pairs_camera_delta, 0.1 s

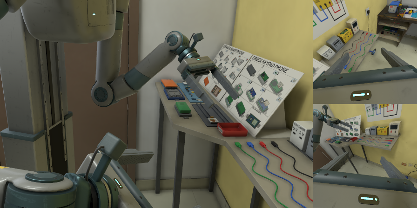R 22 146 515, 58 11 80, 61 60 -52, 128. L 209 -16 879, 53 76 -37, -73 19 -66, 128. Base. Camera 470, 4 -94 -33

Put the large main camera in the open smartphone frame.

R: position x=+0 y=+0 z=+0 rotation rx=-0.1 ry=+0.0 rz=+0.0 | L: position x=+0 y=-23 z=+67 rotation rx=+0.4 ry=+1.7 rz=+0.6 | base forward=+0 left=+0 turn_left=+0.0
